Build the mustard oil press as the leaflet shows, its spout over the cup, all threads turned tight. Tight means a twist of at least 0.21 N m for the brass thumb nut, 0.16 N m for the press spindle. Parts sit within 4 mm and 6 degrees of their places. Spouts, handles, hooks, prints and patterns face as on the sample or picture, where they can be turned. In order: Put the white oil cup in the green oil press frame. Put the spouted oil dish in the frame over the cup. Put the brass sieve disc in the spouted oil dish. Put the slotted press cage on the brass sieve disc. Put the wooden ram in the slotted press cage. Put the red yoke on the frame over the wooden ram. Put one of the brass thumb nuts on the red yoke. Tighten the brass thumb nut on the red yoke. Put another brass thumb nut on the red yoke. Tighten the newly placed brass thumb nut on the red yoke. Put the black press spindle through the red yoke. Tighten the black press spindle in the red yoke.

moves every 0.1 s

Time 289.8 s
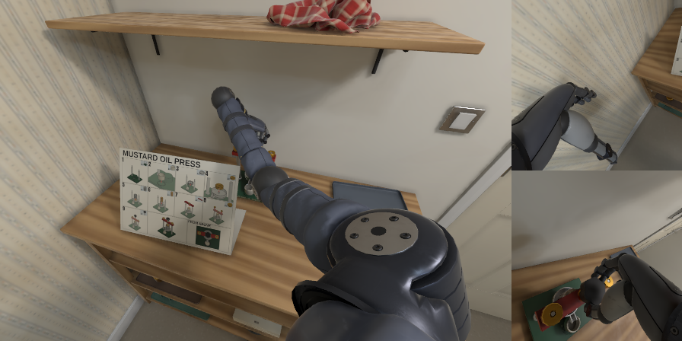C541 R499612421500600501595500530043t514517624i524575625m506575625r490543556l478542551e510592344 L365560269500600500574500432096t515512623i521394624m504394625r487393622l472396602e377553183 E453541

R499500501499512500500
Rt505521496m500491498
Rt505520496i498490498
R500500500500500500500t505519497m500492498
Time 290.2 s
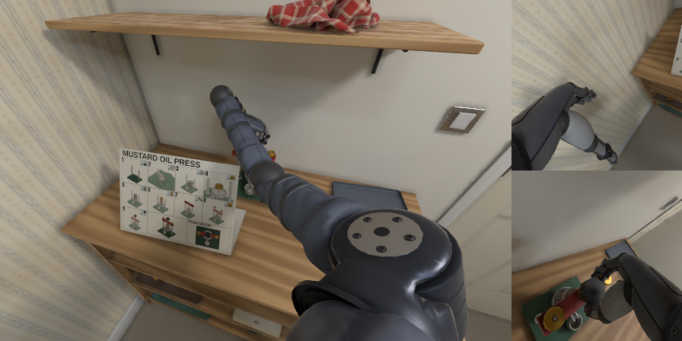C540 R498612421500600501597500525043t514517624i524575625m506575625r490543556l478542551e508588345 L365560269500600500574500432096t515512623i521394624m504394625r487393622l472396602e377553183 E453541

hold
hold
hold
R499500501499498500500t504516498i499492499m501493499
R499500501498497500500t501507499i500497499m500497499
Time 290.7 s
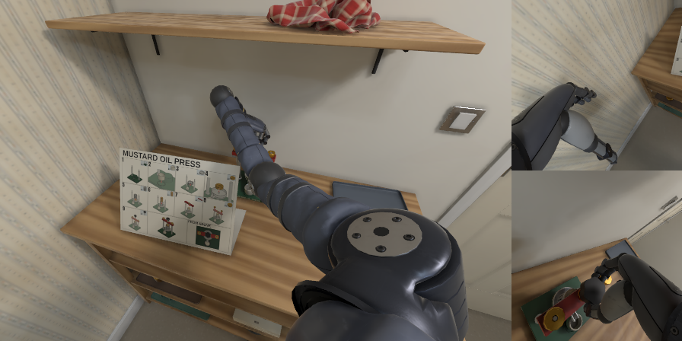C541 R499612420500600501597500525043t514517624i523575625m505575625r490543556l478542551e508589344 L365560269500600500574500432096t515512623i521394624m504394625r487393622l472396602e377553183 E453541

R499500501499493500500t500499500i500501500m500501500
R499500501499487500500t499498500i500502500m500502500
R499500501499471500500t500497500i500503500m500503500
R500501500499456500500t500496500i500504500m500503500
